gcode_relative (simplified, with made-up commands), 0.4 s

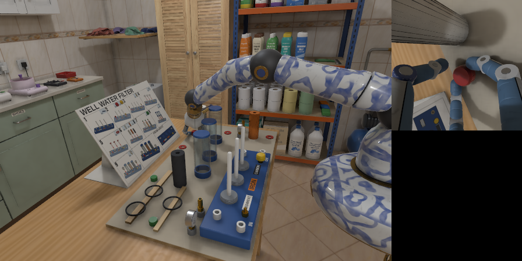R 721 -301 833, 26 -55 -80, -35 72 -61, 31, tips 0 -22 146, 22 11 147, -21 11 147. Base. Camera 304 675 1308, 35 -84 -41, -93 -37 -4

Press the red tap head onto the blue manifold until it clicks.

G91 G1 X0.0 Y0.0 Z0.0 A0.0 B0.0 C0.0 S11.6
M100 (thumb) 0.0 4.9 -2.1
M100 (index) -6.2 -3.7 -2.2
M100 (middle) 6.7 -3.6 -2.3
